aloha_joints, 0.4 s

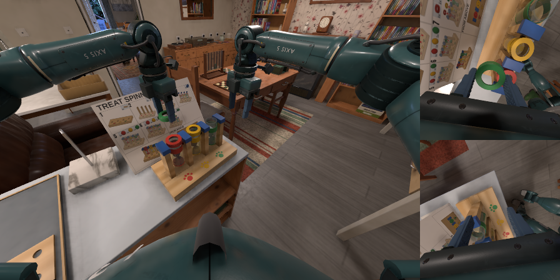R joints 107 17 -100 63 -73 93 -76, 566 -104 1082, 0 0 -100, -86 -51 0, 66. L joints 104 31 -90 83 -78 97 13, 513 146 1094, 0 -2 -100, -64 -77 2, 52. Torso joints 411. Base. Camera 113 0 1345, 74 0 -67, 0 -100 0
[1.820, 0.547, -1.577, 1.450, -1.360, 1.699, 0.225, 0.48, 1.863, 0.304, -1.747, 1.104, -1.278, 1.619, -1.326, 0.60, 0.411, 0.000, 0.000, 0.000]

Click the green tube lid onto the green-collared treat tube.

[1.821, 0.555, -1.576, 1.458, -1.360, 1.698, 0.226, 0.39, 1.865, 0.301, -1.747, 1.107, -1.278, 1.620, -1.321, 0.60, 0.411, 0.036, -0.049, -0.142]
